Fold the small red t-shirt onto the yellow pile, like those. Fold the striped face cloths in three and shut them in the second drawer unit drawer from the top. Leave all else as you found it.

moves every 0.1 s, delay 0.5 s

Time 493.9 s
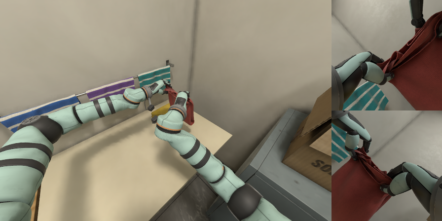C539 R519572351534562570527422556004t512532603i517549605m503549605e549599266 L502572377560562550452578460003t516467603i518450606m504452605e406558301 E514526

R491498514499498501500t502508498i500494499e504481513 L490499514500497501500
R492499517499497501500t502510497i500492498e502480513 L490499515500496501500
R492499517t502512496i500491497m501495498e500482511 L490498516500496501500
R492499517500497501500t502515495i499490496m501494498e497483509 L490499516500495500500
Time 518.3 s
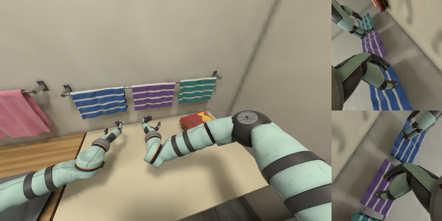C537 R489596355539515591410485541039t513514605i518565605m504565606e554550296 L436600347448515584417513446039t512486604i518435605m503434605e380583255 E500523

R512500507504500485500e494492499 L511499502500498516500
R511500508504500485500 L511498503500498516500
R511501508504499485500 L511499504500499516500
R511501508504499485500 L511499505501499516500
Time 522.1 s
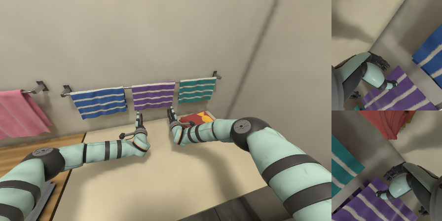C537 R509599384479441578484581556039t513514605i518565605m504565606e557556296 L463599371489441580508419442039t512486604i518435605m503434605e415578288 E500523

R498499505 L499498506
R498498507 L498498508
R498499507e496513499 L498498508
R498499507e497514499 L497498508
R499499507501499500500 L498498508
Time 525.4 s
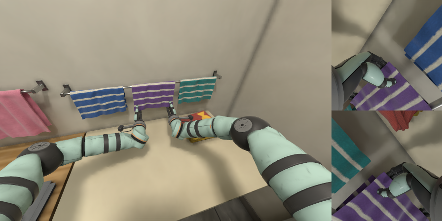C537 R507593389478441578485581557022t513522605i518557606m504556606e557556296 L462592377490441580508419442023t513479605i518443606m503442605e416573289 E500523

Rt500506500i500494500m500494500 Lt500495500i500506500m500506500
Rt500506499i500493499m500494499 Lt500495500i500507500m500506500
Rt500506500i500493499m500493499 Lt500495500i500507499m500506500
Rt500507499i500494498m500494499 Lt500495500i500507498m500506500
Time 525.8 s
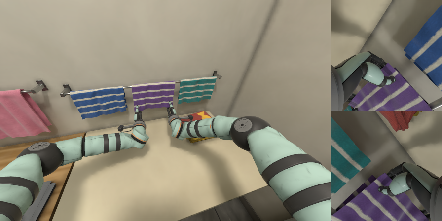C537 R507593389478441578485581557009t513528605i518550606m504549606e557556296 L462592377490441580508419442012t513474605i518450606m503449606e416573289 E500523

Rt500504499i499496499m500498499 Lt500494499m500506499
Rt500513495i499492497m500495497 Lt500495498m500503498
Rt501520492i498487495m501493496 Lt501486496i499509497m501505497
Rt502524490i498485493m501492496 Lt502479492i498513494m501507496
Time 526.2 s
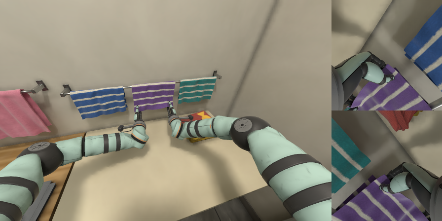C537 R507593389478441578485581557000t513532605i518544606m503543606e557556296 L462592377490441580508419442001t513470605i518457606m503456606e416573289 E500523

Lt502476491i497515493m501508496
hold
hold
hold
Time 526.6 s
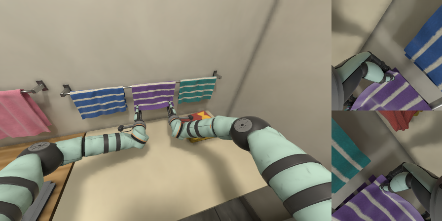C537 R507593389478441578485581557000t513532606i518543606m503541605e557556296 L462592377490441580508419442000t513470605i519458605m503459606e416573289 E500523

hold
Lt503476490
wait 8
R502494494 L502495494499500500500e501496501
R503490490499500500500 L503491489498500500500e498494500
R504485485497500500500 L504486484498500500500e495494499
R506482481496500499500 L505484480497499499500
R506480480496500499500 L506482479496499499500
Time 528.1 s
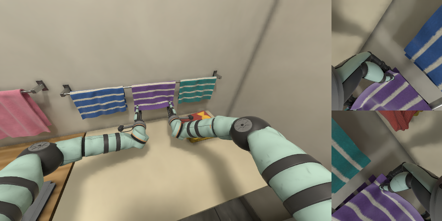C537 R507593389478441578485581557000t513533606i518543606m504541606e557556296 L462592377490441580508419442000t512469606i519458606m502459606e416573289 E500523

R506480480497500499500 L506482479496500500500
R505481480496500499500e511476496 L506481480496501500500
R505480480495499499500e509474495 L505480480496500499500
R505480480495499499500e511474493 L504481480496500499500
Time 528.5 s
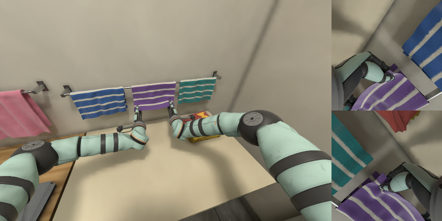C537 R509589383477445580485583553000t513533606i518543606m504541606e562548296 L463588371489445582507417445000t512469606i519458606m502459606e413571288 E500523

R505480480496499499500e511476492 L504481481495500499500
R505481479496499499500e509478492 L504481481495500499500
R505482479495500499500 L505481480495501500500
R505483479495500498500 L504483480495501500500
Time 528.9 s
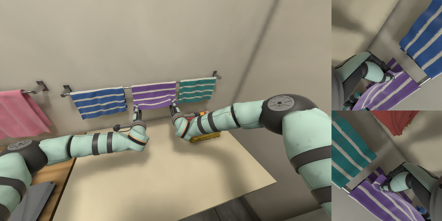C537 R511581375476451584486587548000t513533606i518543606m504541606e569535294 L466581362489451586507413451000t512469606i519458606m502459606e409568287 E500523

R504483478495500498500 L504483480496501499500
R504484477495500499500 L504484479496502499500
R504485476495500499500 L503485479495502499500
R504486476496500498500 L503486480495501500500
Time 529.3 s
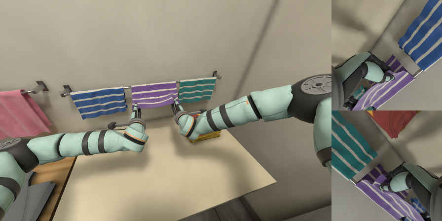C537 R513574366474457587487590541000t513533606i518543606m504541606e573524290 L467573354490458590505409458000t512469606i519458606m502459606e407566287 E500523

R504487476496500498500 L503487480496501500500e500492501
R504488476495500499500 L503488479496502499500
R504488476495500499500 L503488480496502499500
R503490480497500499500 L502490484496501500500
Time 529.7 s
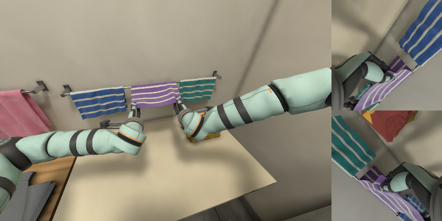C537 R515568356473465590489594534000t513533605i518543606m504541606e578515284 L469568345492465593503406465000t512469606i519458606m502459606e405563286 E500523

R502493486498500499500e499491493 L501493488497501500500
R501496493
R500498497 L500498498
hold
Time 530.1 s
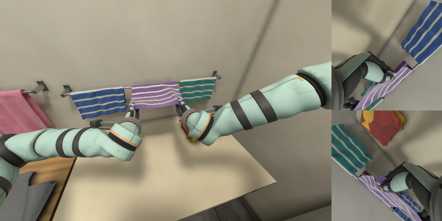C537 R516563346472472592492596527000t513533605i518543606m504541606e581507279 L470563337495471596502404471000t512469605i519458606m502459606e405560287 E500523

hold
R500498499
hold
hold
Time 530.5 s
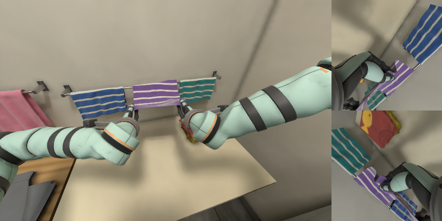C537 R517562343472474592492596525000t513533605i518543606m504541606e581504276 L470562334496474596501403474000t512469605i519458606m502459606e405559287 E500523

hold
hold
hold
hold
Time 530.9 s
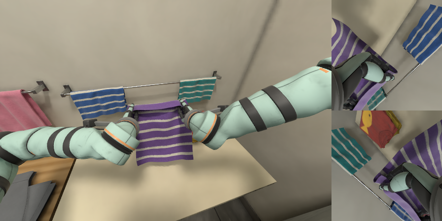C537 R517562343472474592492596525000t513533605i518543606m504541606e581504276 L470562334495474596501403474000t512469605i519458606m502459606e405559287 E500523

hold
hold
hold
hold
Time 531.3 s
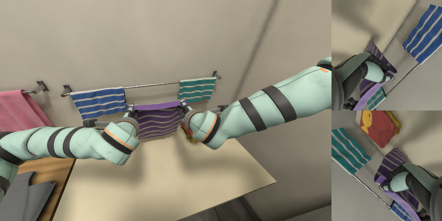C537 R517562343472474592492596525000t514533605i518543606m504541606e581504276 L470562334495474596501403474000t512469605i519458606m502459606e405559287 E500523

hold
hold
hold
hold
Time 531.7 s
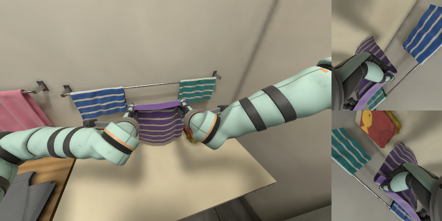C537 R517562343472474592492596525000t513533605i518543606m504541606e581504276 L470562334495474596501403474000t512469605i519458606m502459606e405559287 E500523

hold
hold
hold
hold
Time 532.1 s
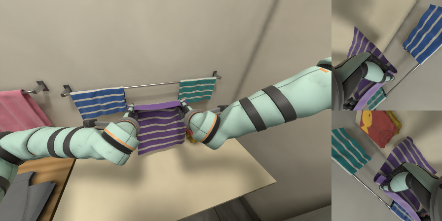C537 R517562343472474592492596525000t513533605i518543606m504541606e581504276 L470562334495474596501403474000t512469605i519458606m502459606e405559287 E500523

hold
hold
hold
hold
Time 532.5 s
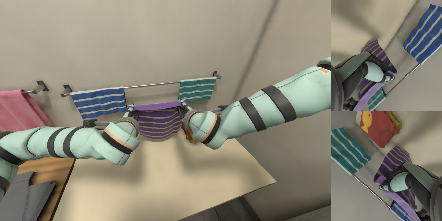C537 R517562343472474592492596525000t513533605i518543606m504541606e581504276 L470562334495474596501403474000t512469605i519458606m502459606e405559287 E500523

hold
hold
hold
hold
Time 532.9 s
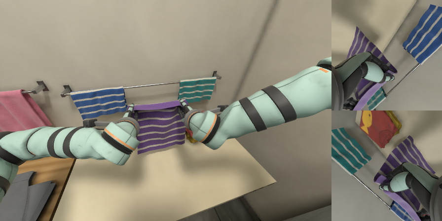C537 R517562343472474592492596525000t513533605i518543606m504541606e581504276 L470562334495474596501403474000t512469605i519458606m502459606e405559287 E500523

hold
hold
hold
hold
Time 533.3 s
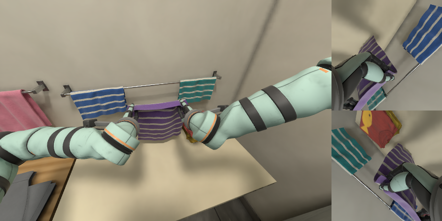C537 R517562343472474592492596525000t513533605i518543606m504541606e581504276 L470562334495474596501403474000t512469605i519458606m502459606e405559287 E500523

hold
hold
hold
hold
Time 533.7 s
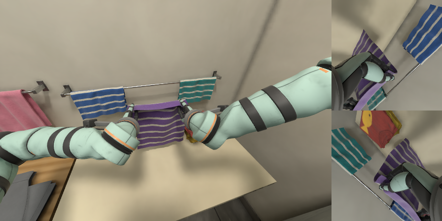C537 R517562343472474592492596525000t513533605i518543606m504541606e581504276 L470562334495474596501403474000t512469605i519458606m502459606e405559287 E500523

hold
hold
hold
hold
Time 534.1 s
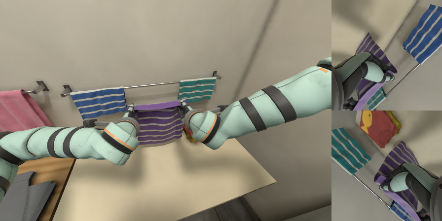C537 R517562343472474592492596525000t513533605i518543606m504541606e581504276 L470562334495474596501403474000t512469605i519458606m502459606e405559287 E500523

hold
hold
hold
hold
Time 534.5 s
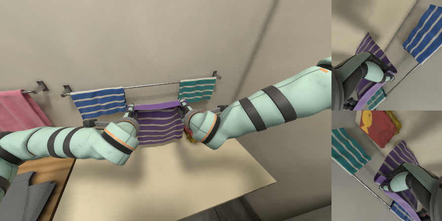C537 R517562343472474592492596525000t513533605i518543606m504541606e581504276 L470562334495474596501403474000t512469605i519458606m502459606e405559287 E500523

hold
hold
hold
hold
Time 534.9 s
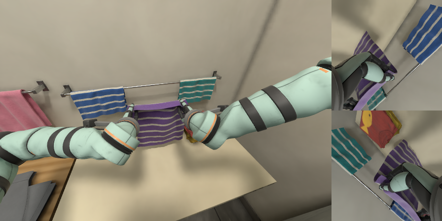C537 R517562343472474592492596525000t513533605i518543606m504541606e581504276 L470562334495474596501403474000t512469605i519458606m502459606e405559287 E500523

hold
B498500502
B491502506
B480504512
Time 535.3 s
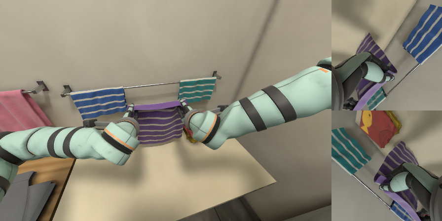C537 R517562343472474592492596525000t513533605i518543606m504541606e581504276 L470562334495474596501403474000t512469605i519458606m502459606e405559287 E500523

B468506518
B458508524
B450510529
B443511533
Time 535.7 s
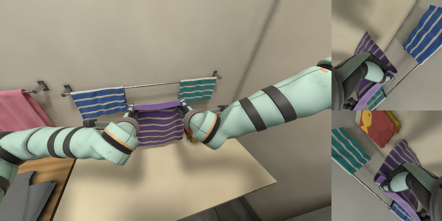C537 R517562342472474592492597525000t513533605i518543606m504541606e580504275 L470562334495474597502403474000t512469605i519458606m502459606e404559285 E500523

B439511536
B438511537
B439511536
B443510533
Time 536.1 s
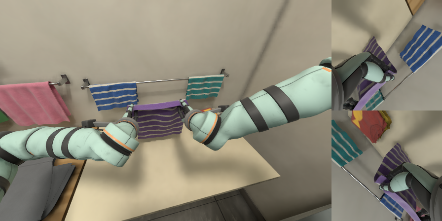C537 R517561342472474592492596525000t513533605i518543606m504541606e582504277 L470561333496474596501403474000t512469605i519458606m502459606e406559290 E500523

B449509530
B457508525
B466507520
B478505513
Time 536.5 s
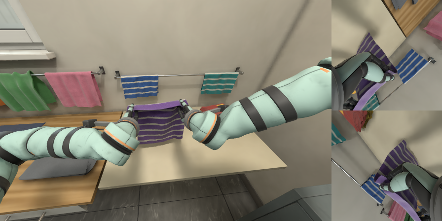C537 R517562343472474592493596525000t513533605i518543606m504541606e581504276 L470562334495474596501403474000t512469605i519458606m502459606e405559287 E500523

B490502506
hold
hold
hold
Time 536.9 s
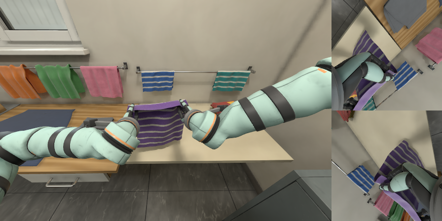C536 R517562343472474592493596525000t513533605i518543606m504541606e581505278 L470562335495474596501404474000t512469605i519458606m502459606e405560288 E500523

hold
hold
hold
Lm502508496
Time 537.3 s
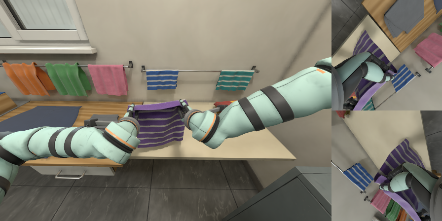C537 R517562343472474592492597525000t513533605i518543606m504541606e581504276 L470562334495474597501403474000t512469605i519458606m502459606e404559286 E500523

hold
Li497515493
hold
E500501
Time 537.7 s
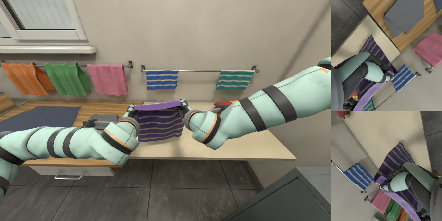C537 R517562343472474592492596525000t513533605i518543606m504541606e581504277 L470562334495474596501403474000t512469605i519458605m502459606e405559287 E500523

E497512
E492532
E488547
E489544
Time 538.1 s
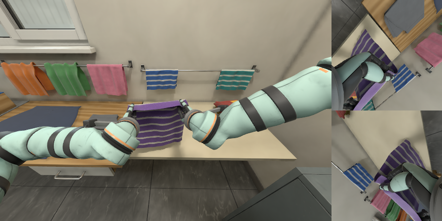C537 R517562343472474592492596525000t513533605i518543606m504541606e581504276 L470562334495474596501403474000t512469605i519458605m507460606e405559287 E500523

hold
hold
hold
hold
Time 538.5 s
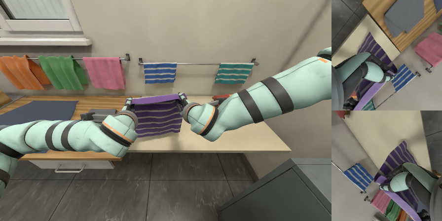C543 R514559344470474592492596525000t513533605i518543606m504541606e579502279 L467559334493474596502403474000t512469605i519458605m507460606e403557285 E498529

hold
hold
hold
hold
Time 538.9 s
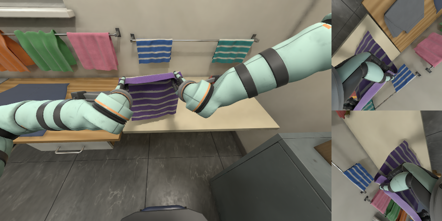C548 R511557345467474591491596525000t513533605i518543606m504541606e578500282 L465557334491474596503403474000t512469605i519458605m507460606e402555284 E497534

hold
hold
hold
hold
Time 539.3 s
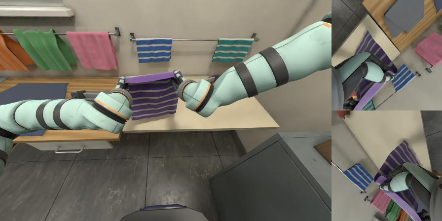C548 R511557345467474591491596525000t513533605i518543606m504541606e578500282 L465557334491474596503403474000t512469605i519458605m507460606e402555284 E497534

hold
hold
hold
R502498495499501500500 L501498497499501500500
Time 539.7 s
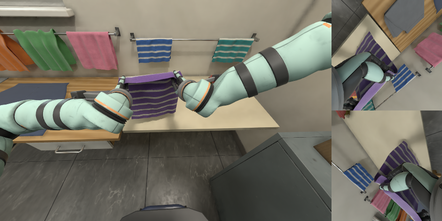C548 R511557345467474591491596525000t513533605i518543606m504541606e578500282 L465557334491474596503403474000t512469605i519458605m507460606e402555284 E497534

R503498490499502500500 L502498496499502500500
R504498485498503499500 L504498494498504500500
R506499482497504499500 L505499492497505500500
R507499480496505499500 L505499490496505500500
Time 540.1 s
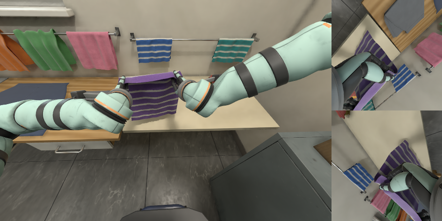C548 R511557345467474591491596525000t513533605i518543606m504541606e578500282 L465557334491474596503403474000t512469605i519458605m507460606e402555284 E497534

R507499481496505499500 L506499490496506500500
R507500481497505499500 L507499490496506500500
R507500481497505499500e500497497 L507499489496506500500
R508500482496505499500e504499498 L507500488496506500500
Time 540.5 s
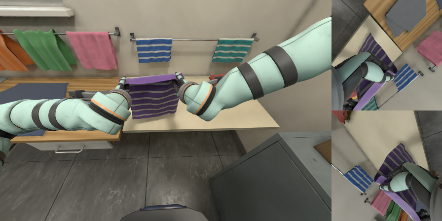C548 R513557340471477593493597522000t513533605i518543606m504541606e578497280 L466557332496477597501403477000t512469605i519458605m507460606e401554283 E497534

R509501482495504499500e505499497 L507501488495505500500
R509503483494503499500 L509503486494503500500
R509505484493501499500 L509505485494501500500
R508508486493500499500 L509508486493500501500
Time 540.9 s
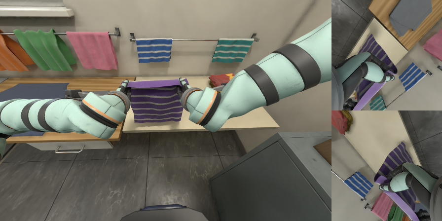C548 R516558332478483596496598517000t513533605i518543606m504541606e578494277 L469558328505483598500401483000t512469605i519458605m507460606e400552283 E497534

R507511489493500498500 L508511487493500501500
R505514493493500498500 L505514492493500501500
R502516496494500499500 L502515496493500500500
R500517498495500499500 L500517498494500500500
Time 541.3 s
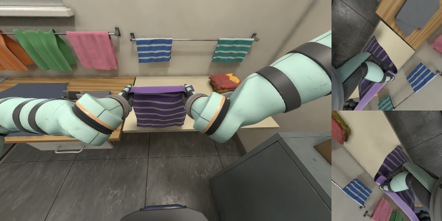C548 R520560324482492598498600508000t513533605i518543606m504541606e580492275 L473560323510491599499400492000t512469605i519458605m507460606e401550284 E497534

R499518499495500499500 L500518499495500501500
R500517501495500499500 L500517501495500501500
R500515504495500499500 L500515503495500500500
R500512509495500499500 L500512508495500500500
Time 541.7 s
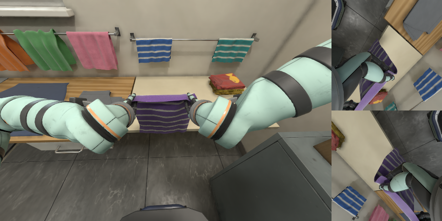C548 R522567321481502598500600498000t513533605i518543606m504541606e581494276 L475567319510502600500400502000t512469605i519458605m507460606e403550285 E497534

R500508513496500499500 L500508514496500500500
R500507516496500500500 L499506516497500500500
R499506517497500500500 L499506516497500501500
R499507516497500499500 L499507516496500501500e502512499
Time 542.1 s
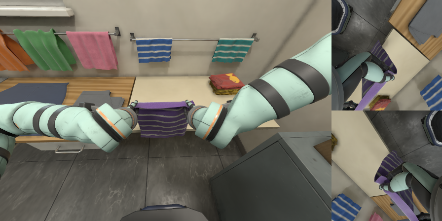C548 R522575322482509598502600492000t513533605i518543606m504541606e579497279 L475575320509509599501400509000t512469605i519458605m507460606e403554285 E497534

R500508515496500499500 L500507515496500500500e502512499
R500508515496500499500 L500508515497501500500
R499509515496500499500 L499509515497501500500
R499509514496500500500 L499509514496500500500
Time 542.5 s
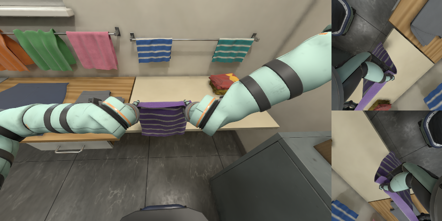C548 R522580330482516597503599485000t513533605i518544606m504541606e579501283 L474580327509516598502401516000t512469605i519458605m507460606e403558284 E497534

R500509514497500500500 L500510514496500501500
R500510514497500499500 L500510514497500501500
R499510514496500499500 L499509514497500500500
R499509514496500500500 L499509514496500500500
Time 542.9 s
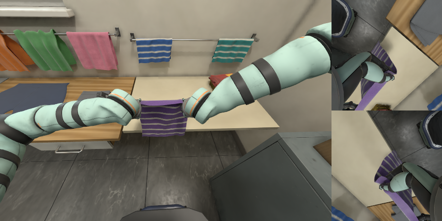C548 R521585337482522596504598478000t513533605i518544606m504541606e578504285 L474585335510522597502402522000t512469605i519458605m507460606e404563284 E497534

R499510514496500500500 L500510513496500500500
R500510514497499499500 L500510513497500500500
R500509514497500499500 L499509514497500501500
R500509514496500499500 L499509514496500501500
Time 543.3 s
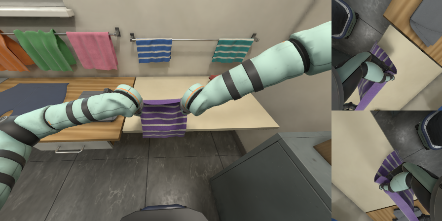C548 R521590344483528595505596473000t513533605i518544606m504541606e575507288 L474590342509528596503404528000t512469605i519458605m507460606e406565284 E497534

R500509514496500499500 L499509514496500500500
R499510514496500500500 L500509515496500500500
R499509515496500500500 L500509515496500500500
R500510514496500499500 L499509514496500500500
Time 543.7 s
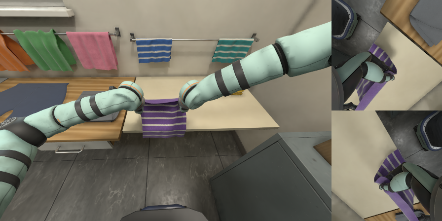C548 R521595351483533593506594467000t513534605i518544606m504541606e573511291 L474595349509533594503406533000t512469605i519458605m507460606e408567285 E497534

R500509514496500499500 L499509514496500500500
R499509514496500499500 L500509514496500501500
R499510514497500499500 L500509514496500501500
R500509515497500500500 L499509514497500500500
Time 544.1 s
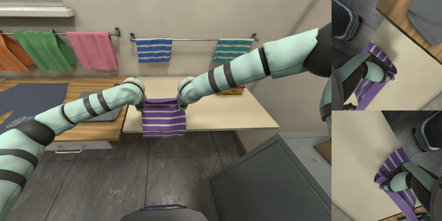C548 R521600358483540590507592461000t513534605i518544606m504541606e570516294 L473600356509540591504408540000t512469605i519458605m507460606e412568287 E497534

R500508514496500500500 L499508514497500500500
R500506511497500499500 L500506511497500500500
R500504507498499499500 L500504507498500500500
R499502503 L500501502
